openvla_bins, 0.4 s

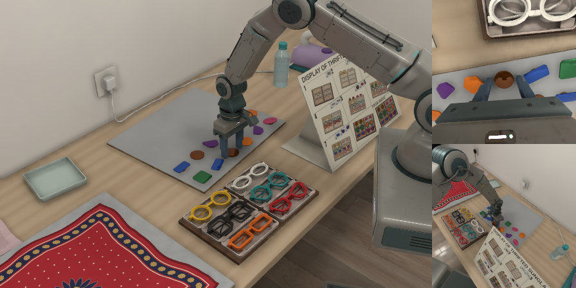R 48 16 1516, 3 81 59, -68 45 -58, 55. Base. Camera 1719, -2 -81 -59

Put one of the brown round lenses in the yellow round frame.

128 129 128 128 128 128 35 128 128 128
